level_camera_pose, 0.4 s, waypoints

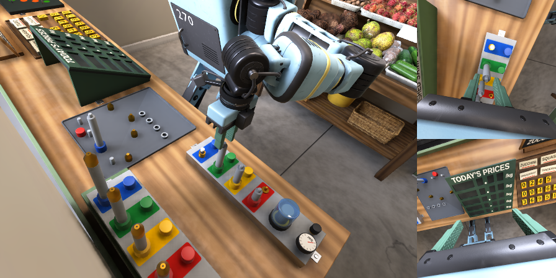R -381 202 837, 0 100 0, -69 0 72, 110. L 91 418 385, 0 100 0, 70 0 71, 30. Base. Camera 575, 9 73 67, 99 -12 0
R405550459500600500431500572110 L523605346500600500570500571030 B500500500

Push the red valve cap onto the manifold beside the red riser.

L507598353500600500553500585041
